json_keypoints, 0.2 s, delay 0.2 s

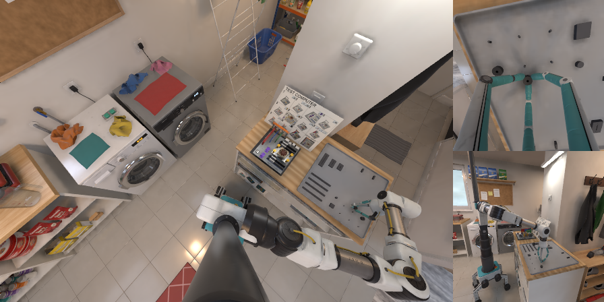R 348 -754 18, 0 0 -100, 84 54 0, 15, tips 0 -16 198, 11 6 199, -12 7 199. Base. Camera 33 7 1063, 34 14 -93, 37 -93 -1
{"arm": {"points": [347.7, -754.6, 137.5, 333.2, -764.0, 17.5, 363.0, -744.9, 17.6], "thumb": [0.0, -15.6, 198.5], "index": [11.3, 6.3, 199.3], "middle": [-12.0, 7.0, 199.1]}, "base": [0.0, 0.0, 0.000]}

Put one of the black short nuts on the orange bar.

{"arm": {"points": [372.7, -713.1, 190.4, 365.5, -719.8, 70.3, 380.8, -705.7, 70.4], "thumb": [0.0, -3.6, 194.4], "index": [-5.9, -3.4, 191.9], "middle": [4.4, -2.9, 192.1]}}
